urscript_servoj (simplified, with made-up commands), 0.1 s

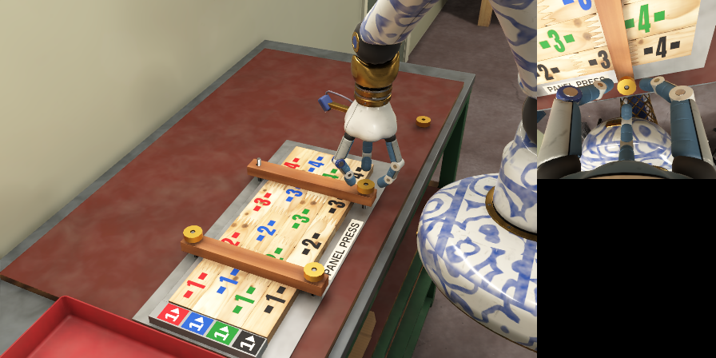R joints -67 34 -80 141 51 45 80, 344 -12 95, 0 0 -100, -66 -75 0, 44, tips 0 -30 147, 26 15 146, -26 15 146. Torso joints 562. Base. Camera 89 854 722, 38 -72 -58, -90 -44 -3
servoj([-1.1662, 0.5849, -1.3898, 2.4576, 0.8817, 0.7808, 1.3951])
rq_move(176)
set_thumb([0.000, -0.030, 0.147])
set_index([0.026, 0.015, 0.146])
set_middle([-0.026, 0.015, 0.146])
set_torso([0.562])
set_base([0.000, 0.000, 0.0000])

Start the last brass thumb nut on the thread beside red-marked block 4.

servoj([-1.2027, 0.5878, -1.4394, 2.4484, 0.8565, 0.8139, 1.4129])
rq_move(177)
set_thumb([0.000, -0.029, 0.146])
set_index([0.027, 0.015, 0.147])
set_torso([0.561])
